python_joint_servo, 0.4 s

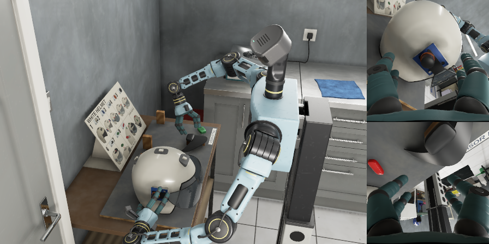R joints 88 59 -116 73 -61 86 -38, 416 -362 136, -43 27 -86, -68 -72 11, 68, tips 19 -42 131, 19 42 131, -19 42 131, -19 -41 131. L joints 17 30 -15 58 -57 95 -146, 448 185 140, -1 -100 0, -62 0 78, 112, tips 19 66 131, 19 -66 131, -19 -66 131, -19 66 131. Torso joints 827. Base. Camera 99 1280 1189, 18 -84 -52, -98 -21 1
right.servo_j([1.540, 1.026, -2.017, 1.281, -1.071, 1.504, -0.658])
right.gripper.move(0.068)
right.move_thumb(0.019, -0.042, 0.131)
right.move_index(0.019, 0.042, 0.131)
right.move_middle(-0.019, 0.042, 0.131)
right.move_ring(-0.019, -0.041, 0.131)
left.servo_j([0.297, 0.528, -0.260, 1.020, -0.997, 1.653, -2.551])
left.gripper.move(0.112)
left.move_thumb(0.019, 0.066, 0.131)
left.move_index(0.019, -0.066, 0.131)
left.move_middle(-0.019, -0.066, 0.131)
left.move_ring(-0.019, 0.066, 0.131)
torso.move(0.827)
base.move(0.000, 0.000, 0.000)

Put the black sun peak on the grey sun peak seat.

right.servo_j([1.600, 1.061, -2.070, 1.371, -1.299, 1.458, -1.165])
right.move_middle(-0.019, 0.041, 0.131)
right.move_ring(-0.019, -0.042, 0.131)
left.move_thumb(0.019, 0.065, 0.132)
